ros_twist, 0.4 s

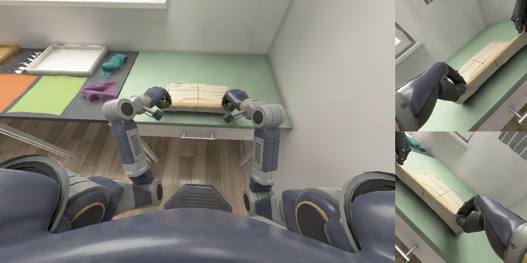R 494 -101 878, 31 18 -93, 89 29 36, 0, tips 16 44 122, 22 55 125, 4 53 124, -12 50 122, -27 52 110. L 493 159 877, 31 -19 -93, -89 29 -36, 0, tips 15 -44 122, 21 -57 126, 4 -55 124, -12 -51 122, -28 -53 110. Base. Head 3 60. Camera 99 3 1335, 49 2 -87, 5 -100 0

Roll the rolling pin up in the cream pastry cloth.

right_twist: {linear: {x: 0.042, y: 0.001, z: 0.012}, angular: {x: 0.02, y: 0.12, z: 0.00}}
right_gripper: {position: 0.000}
right_thumb: {thumb_x: 0.000, thumb_y: 0.000, thumb_z: 0.000}
right_index: {index_x: 0.000, index_y: 0.000, index_z: 0.000}
right_middle: {middle_x: 0.000, middle_y: 0.000, middle_z: 0.000}
right_ring: {ring_x: 0.000, ring_y: 0.000, ring_z: 0.000}
right_little: {little_x: 0.000, little_y: 0.000, little_z: 0.000}
left_twist: {linear: {x: 0.044, y: 0.000, z: 0.011}, angular: {x: 0.01, y: 0.12, z: 0.02}}
left_gripper: {position: 0.000}
left_thumb: {thumb_x: 0.000, thumb_y: 0.000, thumb_z: 0.000}
left_index: {index_x: 0.000, index_y: 0.000, index_z: 0.000}
left_middle: {middle_x: 0.000, middle_y: 0.000, middle_z: 0.000}
left_ring: {ring_x: 0.000, ring_y: 0.000, ring_z: 0.000}
left_little: {little_x: 0.000, little_y: 0.000, little_z: 0.000}
cmd_vel: {linear: {x: 0.000, y: 0.000}, angular: {z: 0.000}}
head: {pan: 0.00, tilt: 0.00}
